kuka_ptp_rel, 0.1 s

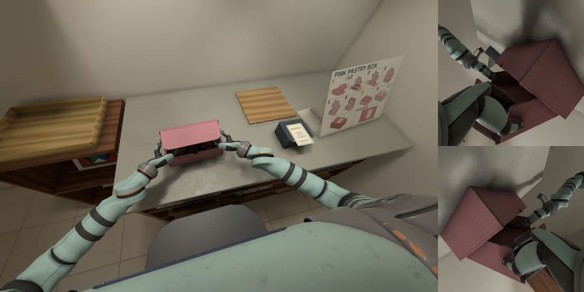R joints 6 40 -34 118 24 -7 -83, 453 -115 930, 99 11 2, -11 99 -9, 0, tips 13 35 103, 18 44 104, 4 45 103. L joints 10 39 -41 118 -21 -14 -35, 452 90 929, 100 -8 1, 8 99 10, 17, tips 12 -20 104, 17 -51 105, 5 -50 104. Torso joints 283. Base. Head -14 53. Camera 105 -19 1396, 51 -15 -85, -25 -97 2

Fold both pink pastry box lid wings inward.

L: GRIP(24.5)
L: SET_thumb({thumb_x 1.0, thumb_y 2.2, thumb_z 0.3})
L: SET_index({index_x 0.0, index_y -2.7, index_z 0.0})
L: SET_middle({middle_x -0.4, middle_y -2.7, middle_z 0.4})
